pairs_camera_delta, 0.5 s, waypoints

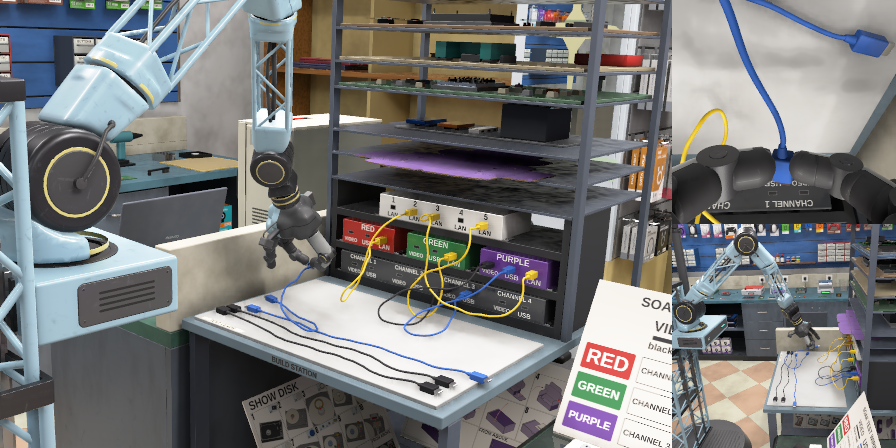R -56 86 1736, 25 76 60, -76 -23 60, 9, tips 0 -18 158, 30 94 177, 0 14 161, -30 94 176. Base. Camera 579, 3 -97 -23

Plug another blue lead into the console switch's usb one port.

position x=+29 y=+18 z=+74 rotation rx=+0.6 ry=-3.9 rz=-0.7 grip=-9 thumb thumb_x=+0 thumb_y=+9 thumb_z=-5 index index_x=+0 index_y=+1 index_z=-1 middle middle_x=+0 middle_y=-14 middle_z=-8 ring ring_x=+0 ring_y=+0 ring_z=+0
